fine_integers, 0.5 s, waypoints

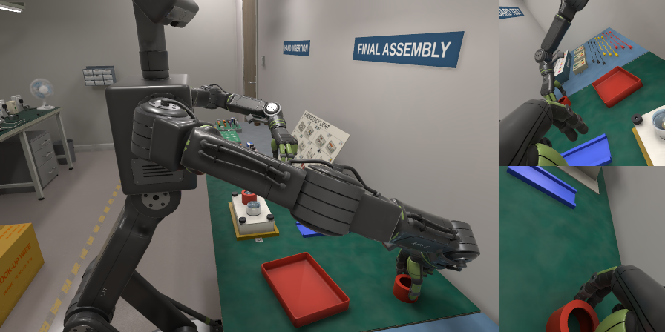R 574 -293 33, 0 0 -100, 35 94 0, 51, tips 15 14 124, 24 80 125, 6 80 125, -10 40 66, -22 39 60. L 388 165 175, -7 -31 -95, -13 94 -30, 65, tips 15 -7 124, 24 -86 126, 6 -87 125, -10 -40 66, -21 -39 59. Base. Camera 105 -784 564, 17 92 -37, 98 -18 -1
57374,-29341,3323,-5642,-30879,3,5087,1478,1410,12402,2395,8005,12541,617,7990,12511,-980,3995,6563,-2167,3873,5952,38835,16505,17484,1816,-30117,4761,6493,1501,-660,12415,2417,-8631,12556,581,-8675,12526,-996,-3996,6594,-2128,-3899,5923,0,0,0

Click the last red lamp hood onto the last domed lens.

57297,-29378,3804,-5642,-30879,7,3242,1582,3503,12116,2237,6886,12449,613,7016,12340,-980,3995,6262,-2067,3973,5752,38840,16508,17482,1817,-30116,4761,6494,1503,-627,12394,2416,-8628,12558,580,-8659,12524,-1002,-4004,6534,-2097,-3899,5922,2,3,-2
